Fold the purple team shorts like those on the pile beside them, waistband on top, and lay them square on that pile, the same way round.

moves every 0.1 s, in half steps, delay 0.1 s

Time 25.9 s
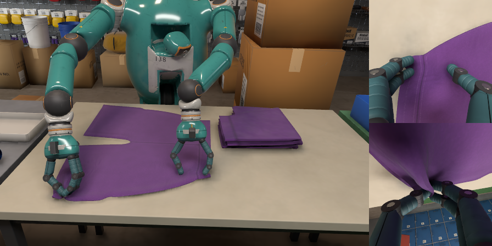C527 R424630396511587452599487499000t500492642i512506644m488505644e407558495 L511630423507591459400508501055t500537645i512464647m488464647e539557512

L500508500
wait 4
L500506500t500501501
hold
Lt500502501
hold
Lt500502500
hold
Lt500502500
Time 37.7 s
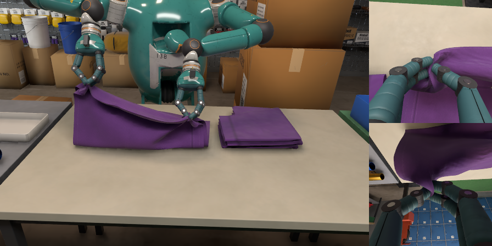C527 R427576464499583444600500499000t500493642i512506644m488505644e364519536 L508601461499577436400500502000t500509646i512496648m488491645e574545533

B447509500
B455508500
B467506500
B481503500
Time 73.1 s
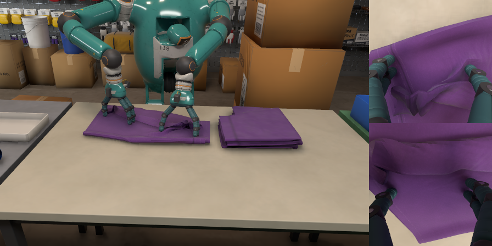C527 R436629507501600500589499455115t500433646i512566646m488565646e383547555 L499628480492592462405504530119t500569646i512433647m488433647e540547563

L500502500
R500502500
R500502500 L500502498
L500502498
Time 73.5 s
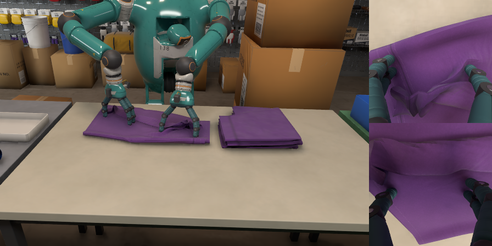C527 R436629507501600500589499455115t500433646i512566646m488565646e383548555 L499628480492592462405504530119t500569646i512433647m488433647e540548563

R500502500
hold
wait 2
R502498500 L501502504
L502504508
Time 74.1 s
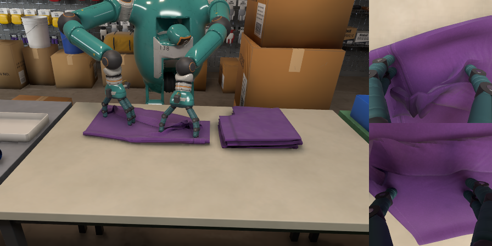C527 R436630507501600500589500455115t500433646i512566646m488566646e383548555 L499628480492592462405504530119t500569646i512433647m488433647e539548563

R501498504 L502502510
R500498508 L502500512
R498500511500498500500 L505500515
R496500513 L503500518
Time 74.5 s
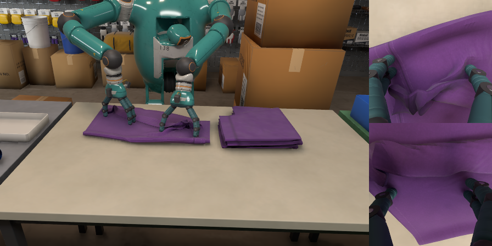C527 R436629508501600500589500455115t500433646i512566646m488566646e383548556 L499629482492592462405504530119t500569646i512433647m488433647e542547563

R497500517500498500500 L505500517
R498500519500496500500 L504500520
R498500519 L504500522
R498500519500498500500 L504500522
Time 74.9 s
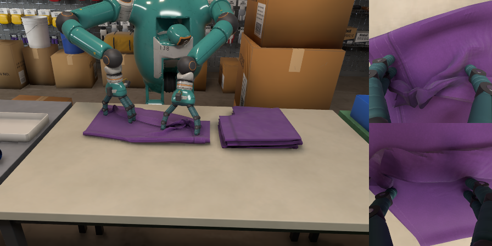C527 R435629512501600500590500457115t500433646i512566646m488566646e381547557 L500628486492592461405504530119t500569646i512433647m488433647e547544562

R496500521500496500500 L506500521
R496500523500496500500 L505500524
R496500523500496500500 L507500523
R496500523500496500500 L507502523
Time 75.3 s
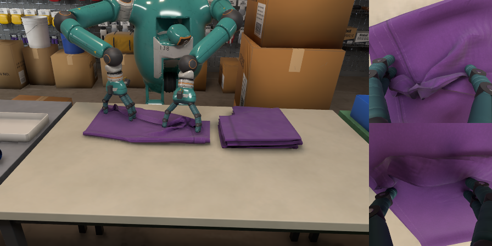C527 R435629516501600500591499459115t500433646i512566646m488566646e378547559 L501628491492592461405504530119t500569646i512433647m488433647e551540562

R498500523500496500500 L507500523
R498500523 L505500524
R496500521500498500500 L506500521t500499500
R496500521500496500500 L504500520
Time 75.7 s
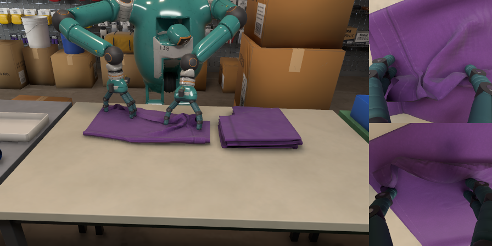C527 R434629521501600499592499462115t500433646i512566646m488566646e375546561 L502628496492592461405504530119t500569646i512433647m488433647e555538563

R498500521500496500500 L505500517
R498500519 L505500517
R499502516502498500500 L505500515
R499502515502496500500 L503500514
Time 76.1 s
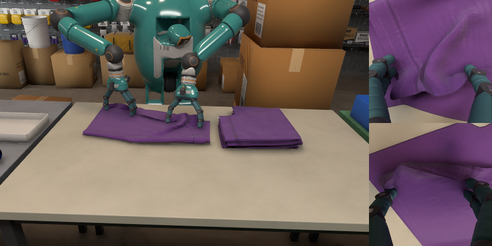C527 R434629526501600499593499464115t500433646i512566646m488566646e373545562 L503628500492592461405504531118t500568646i512433647m488433647e558536563

R498500513 L504502511
R498500509 L504500509
R499500504 L501500506
Lt500501500
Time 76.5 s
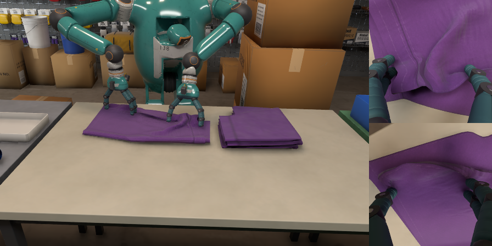C527 R433629528501600500594499465115t500433646i512566646m488566646e372545563 L504628502492592461405504530118t500568646i512433647m488433647e560535564

hold
Lt500501499
Rt500499500 Lt500500499
hold
R501500504498498500500 L501500506
R499500506 L502500510
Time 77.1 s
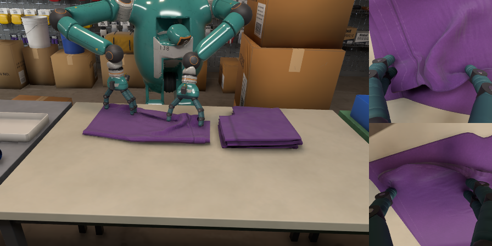C527 R433629529501600500594499466116t500432646i512566646m488566646e372545563 L504629503492592462405504531118t500568645i512433647m488433647e560535564

R498500509500498500500 L504500511
R498500511t500501500 L505500515
R498500513500496500500 L507500517t500500501
R499500515 L506500519
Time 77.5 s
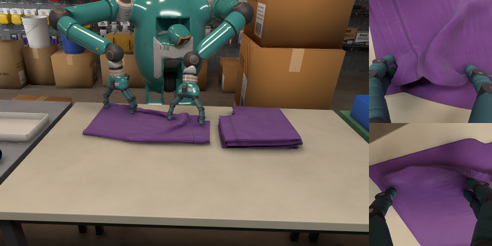C527 R433629531501600500594499467116t500433646i512566646m488566646e371545564 L505628506492592462405504531119t500569645i512433647m488433647e561534564

R499502516500496500500 L506500521
R500502518500496500500 L506500521t500499500
R500500518500496500500 L507500523
R500500518500496500500 L505500524e509488504
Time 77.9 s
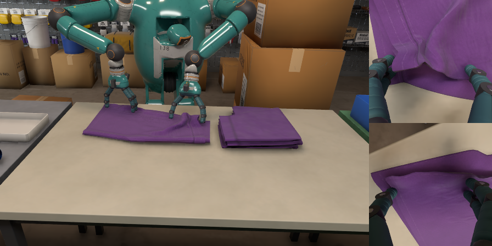C527 R433629534501600499595499470115t500433646i512566646m488566646e370545565 L506629510492592461405504531118t500568646i512433647m488433647e564532565

R498500521502496500500 L507500523
R498500521502494500500 L507498525
R500500522500494500500 L505502527
R500498522500496500500e494492503 L505500526
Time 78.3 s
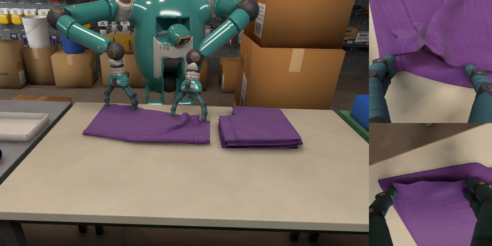C527 R433629539501600500597499474115t500433646i512566646m488566646e368544566 L508628516492592461405504531118t500568645i512433647m488433647e567530566

R499500525500496500500e494490503 L507500525
R498498523500496500500 L507500525
R501492524500496500500 L505496524
R501488526 L503496524
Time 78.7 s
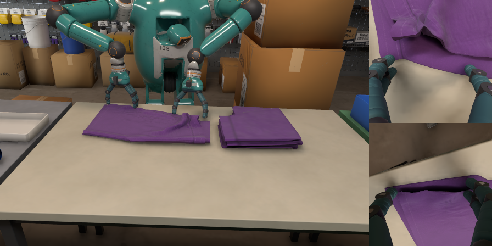C527 R433629544501600500597499477115t500433646i512566646m488566646e367543567 L509628521492592461405504531118t500568645i512433647m488433647e570530567

R500484518 L501490524
R500482508 L500486520
R502480500 L500482510
R502480498 L499482504
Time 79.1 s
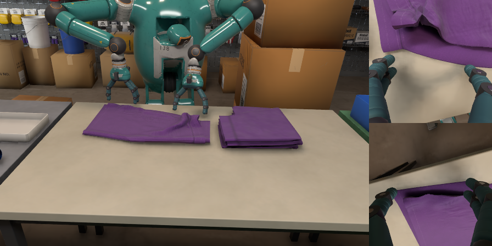C527 R433625547501600500597499478115t500433646i512566646m488566646e366541569 L509626526492592461405504531118t500568645i512433647m488433647e572528568

R501478496 L498482500
R503478493 L499480496e496480503
R502480489 L499480496
R502482489 L499482494
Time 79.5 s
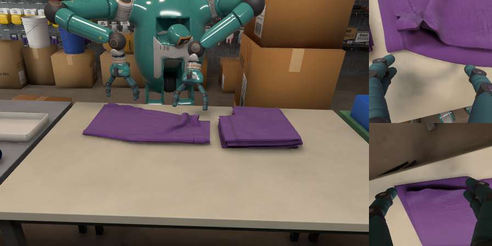C527 R433620546501600500597499478115t500433646i512566646m488566646e366538569 L509621526492592461405504531118t500568645i512433647m488433647e572525568

R502484489 L499484494
R502482487 L498482492
R502484487 L498484492
R502488487 L498488492
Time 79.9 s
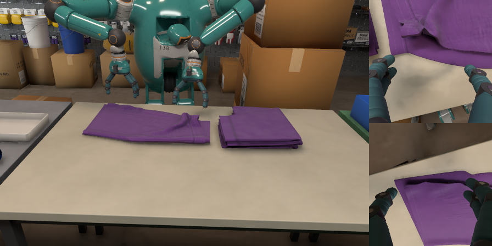C527 R434616544501600500597499477115t500433646i512566646m488566646e366536568 L509618525492592462405504531118t500568645i512433647m488433647e572522569

hold
R502498498
hold
hold
L496496499502498502500
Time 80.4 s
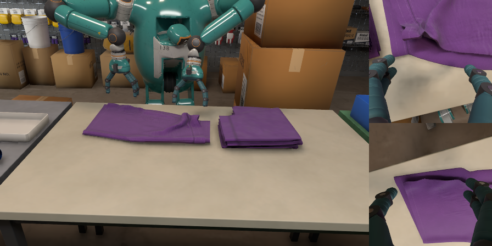C527 R434615542501600500597499478115t500433646i512566646m488566646e366536568 L509616524492592462405504531118t500568645i512433647m488433647e572521569

R502500498 L493494495
R505500495500500498500 L490492492502496502500
R505502495499498496500 L490492490503494504500
R505502495 L489490488503494504500
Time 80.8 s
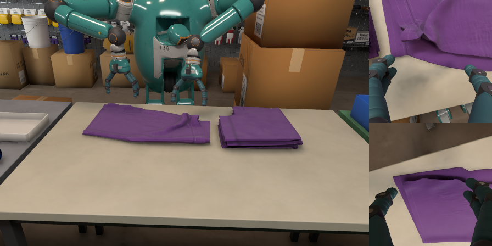C527 R435615542501600500597498478115t500433646i512566646m488566646e367536568 L507615523491592463404503529118t500568645i512433647m488433647e571520568

R505502495500498498500 L487492488503494504500
R507504495499498496500 L487492486505492505500
R507504493499498496500 L487492484505490505500
R507504493499498496500 L486492482505490505500
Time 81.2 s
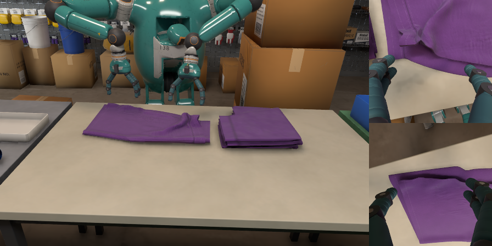C527 R436616541504600499598496479115t500433646i512566646m488566646e367537568 L505613520490593465403499524118t500568645i512433647m488433647e569521568

R507506495499498496500 L486494480505492505500
R505508495499498496500 L486496480505490505500
R505508495499498494500 L488496478505490505500
R505508495499498494500 L489496476505490507500
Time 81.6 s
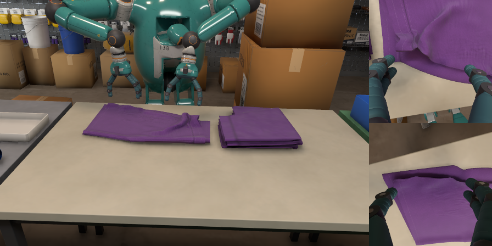C527 R437617539507600499598493481115t500433646i512566646m488566646e367538567 L502612516489594468401494516118t500568645i512433647m488433647e566522567

R503510495499498496500 L489498478505490507500
R505510495499496496500 L491500477505490505500
R504510497499496496500 L491500475505490505500
R502510498499498496500 L491500475505490505500
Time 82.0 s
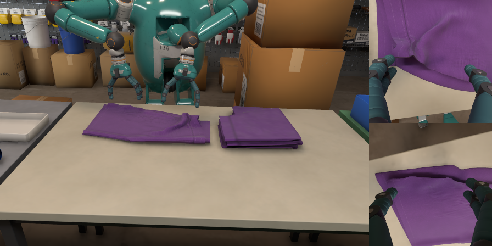C527 R438619538511599498598489483115t500433646i512566646m488566646e367539568 L499612511487595471401489508118t500568645i512433647m488433647e564524565

R500510500499498496500 L495502473503492504500
R500510500499500496500 L494512471500496502500
R500512500500500498500 L494524471
R500514500 L495532474
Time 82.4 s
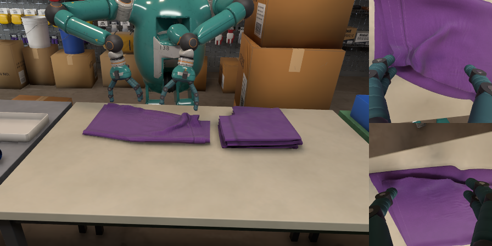C527 R439621538513599498598486484115t500433646i512566646m488566646e366540568 L498613505486595473401486502118t500568645i512433647m488433647e560528564

R500514500 L496534480
R500514500 L500532490
R500514500 L504528497e493512497
R500512500 L504528501
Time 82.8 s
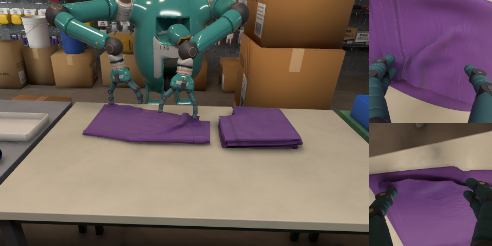C527 R439624538514599498598486484115t500433646i512566646m488566646e367542568 L497620501486595473401486502118t500568645i512433647m488433647e556535563

R500512500 L502524500
R500510500 L504520499
R500508500 L504516499
L502510500
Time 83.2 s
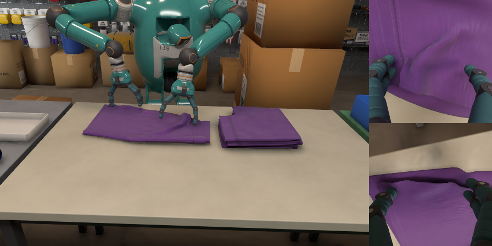C527 R439627538514599498598486484115t500433646i512566646m488566646e367543568 L498625501486595473401486502118t500568645i512433647m488433647e556537563

hold
Rt500499500
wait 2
L502500502
R498500500 L504500501
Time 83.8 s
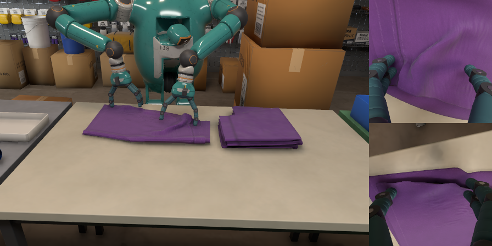C527 R439627538514599498598486484116t500433646i512566646m488566646e367544568 L498626501486595473401486502118t500568645i512433647m488433647e555538563

R496500501 L506502501
R494500503 L509502502
R494500503 L511500504
R494500501 L511500504m500500499
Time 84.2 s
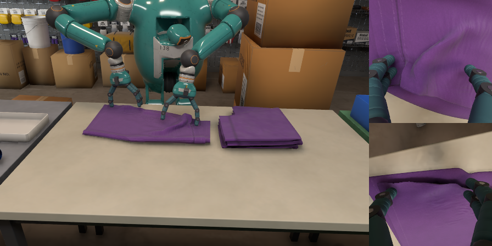C527 R438627538514599498598486484116t500433646i512566646m488566646e366543568 L500626501486595473401486502118t500568645i512433647m488433647e557538563

R494500501 L511500504
R494500503 L513502504
R493500504 L513502504m500498500
R492500502 L513500504
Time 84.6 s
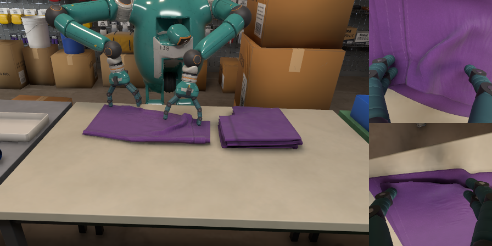C527 R437627539514599498598486484116t500433646i512566646m488566646e366543569 L502627502486595473401486502117t500568645i512433647m488435646e559537564

R494500501 L513500504m500497500
R494502503t500500499 L513500504
R494502503 L513502504
R493500504 L511502502
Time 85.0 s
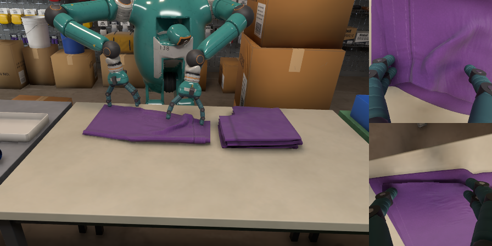C527 R435627539514599498598486484115t500434645i512566646m488566646e365542570 L505626503486595473401486502118t500568645i512433647m488433647e562536564

R494500503 L509500502
R494500503t500498500 L509500502
L509500502
R498500500 Lm500501500
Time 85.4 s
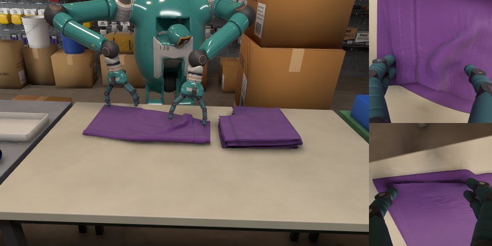C527 R434627540514599498598486484115t500433645i512566646m488566646e364542571 L507627504486595473401486502118t500568645i512433647m488432647e564536565

L502500502
hold
hold
hold
L500494500
